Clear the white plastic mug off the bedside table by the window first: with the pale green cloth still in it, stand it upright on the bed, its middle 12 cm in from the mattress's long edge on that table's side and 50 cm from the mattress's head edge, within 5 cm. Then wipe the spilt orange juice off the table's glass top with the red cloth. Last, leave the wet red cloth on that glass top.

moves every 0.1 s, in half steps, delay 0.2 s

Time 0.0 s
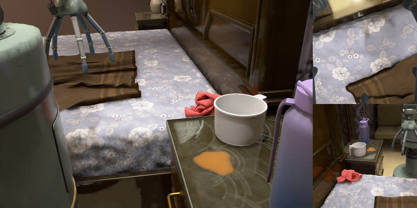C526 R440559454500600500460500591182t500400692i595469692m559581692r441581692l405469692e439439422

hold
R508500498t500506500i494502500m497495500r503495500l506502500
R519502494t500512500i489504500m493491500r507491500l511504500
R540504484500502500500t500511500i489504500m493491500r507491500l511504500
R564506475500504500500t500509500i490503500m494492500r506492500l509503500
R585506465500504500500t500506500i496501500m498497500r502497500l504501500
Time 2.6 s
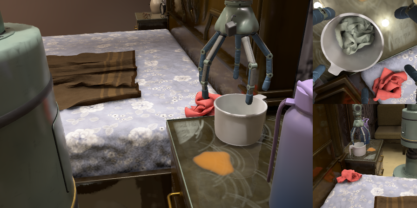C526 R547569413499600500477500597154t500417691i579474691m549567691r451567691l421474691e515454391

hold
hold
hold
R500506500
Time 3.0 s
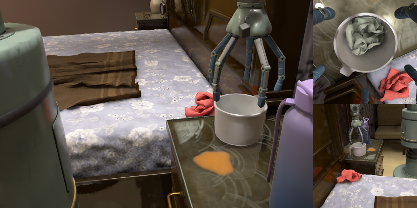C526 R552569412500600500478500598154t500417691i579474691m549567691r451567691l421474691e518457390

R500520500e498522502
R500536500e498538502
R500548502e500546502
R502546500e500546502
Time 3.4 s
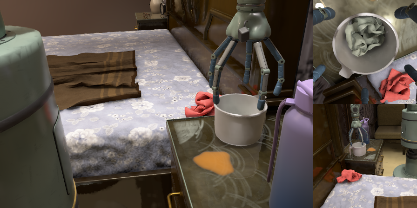C526 R552572412500600500478500598154t500417691i579474691m549567691r451567691l421474691e518459390

R500542500e500540500
R500534500e500534500
R502530500e500530498
R500520502e498524498
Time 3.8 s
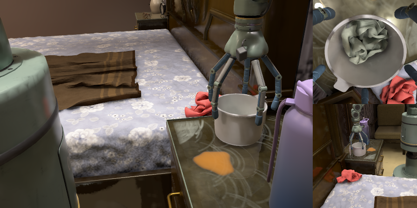C526 R552582412500600500478500597154t500417691i579474691m549567691r451567691l421474691e518469391

R500508500e499510496
hold
hold
hold
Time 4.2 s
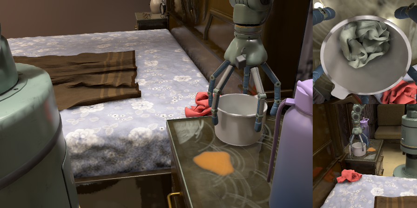C526 R552585412500600500478500598154t500417691i579474691m549567691r451567691l421474691e517474390

hold
R500506500
R500510500
hold
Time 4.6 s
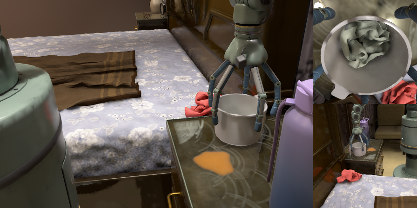C526 R552585412500600500478500598154t500417691i579474691m549567691r451567691l421474691e517474390

hold
hold
Rt500508500i494502500m496495500r504495500l506502500
Rt500514500i489504500m493490500r507490500l511504500
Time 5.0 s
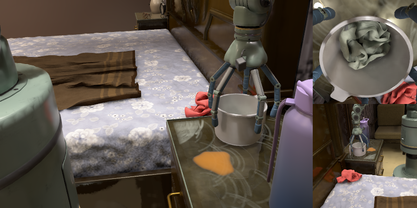C526 R552587412500600500478500598154t500417691i579474691m549567691r451567691l421474691e518474390

Ri488504500m493490500r507490500l512504500
Ri488504500m493490500r507490500l512504500
Rt500502500i488504500m493490500r507490500l512504500
Rt500503500i488504500m493490500r507490500l511504500
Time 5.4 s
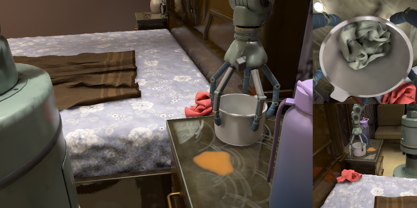C526 R552587412500600500478500598130t500430691i568478691m542558691r458558691l432478691e518474390

Rt500506500i499500500m500499500r500500501l501500500
Rt500509500r500501500
Rt500498500i497501500m498497500r502497500l503501500
Rt500502500i488504500m492489500r508489499l512504500
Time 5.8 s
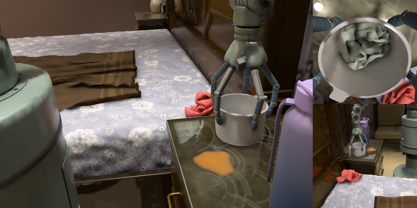C526 R552587412500600500478500598121t500433691i564479691m539554691r460554691l436479691e518474390

Rt500507501i481507500m487482500r513482500l519507500
Rt500513500i478508499m486482499r514482499l522508499
R500494500
R500482500
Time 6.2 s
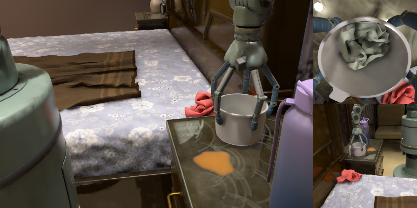C526 R552587412500600500478500598119t500433692i563479691m538552691r462553691l437480691e518474390

R494462503
R484446511
R476446515
R474464515
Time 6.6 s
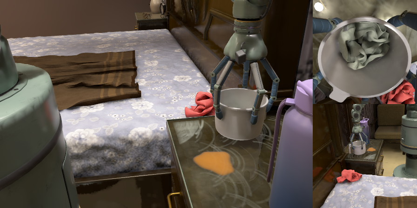C526 R551581412500600500478500598118t500434692i563479691m538552691r462552691l438480691e517471390

R482484512
R493492507
hold
hold
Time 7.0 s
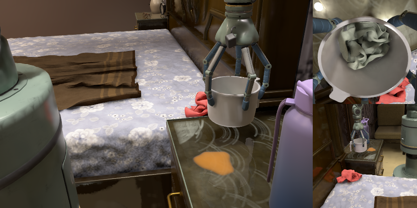C526 R546574415500600500478500598118t500434692i563479691m538552691r462552691l438480691e513464390

hold
R489500506500498500500
R476500515500494500500
R455502529500488500500
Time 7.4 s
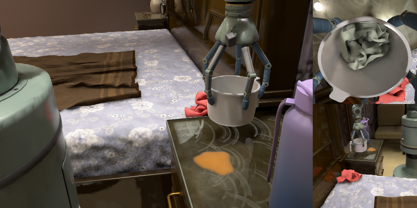C526 R546574415500600500478500597118t500434692i563479691m538552691r462552691l438480691e513464390

R435504541500484500500
R418504549500480500500
R413504554500478500500
R409506556500478502500
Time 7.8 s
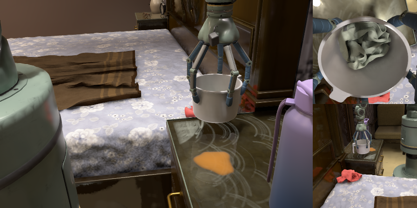C526 R535575422500600500468500595118t500434692i563479691m538552691r462552691l438480691e508461394

R411504558500478502500
R409502556500478502500
R407504557500478502500
R409504556500478502500
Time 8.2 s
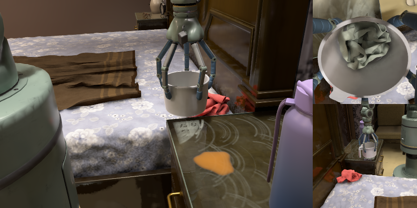C526 R516576435500600500453500588118t500434692i563479691m538552691r462552691l438480691e496459404

R411504558500478502500
R409504558502478500500
R409504556502478500500
R409504556500478502500
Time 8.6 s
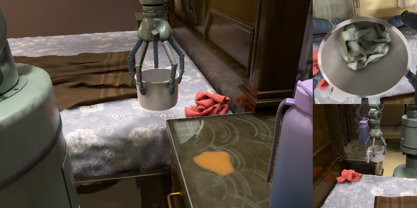C526 R496577447500600499439501579118t500434692i563479691m538552691r462552691l438480691e482459414

R409504558500478502500
R409506556500478502500
R411506556502478502500
R413512556502478502500
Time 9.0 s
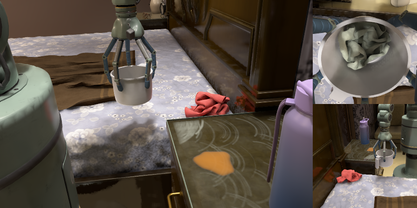C526 R479578458500600499428501570118t500434692i563479691m538552691r462552691l438480691e467461423

R417520553502480500500
R424534547502482500500
R434548539500484502500
R449558532500488502500
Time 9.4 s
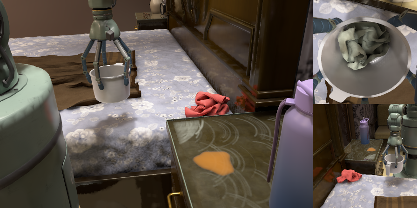C526 R458581471501600500417501556118t500434692i563479691m538552691r462552691l438480691e453467431

R464570523502490500500
R479570516
R489566506502498502500
R496548501
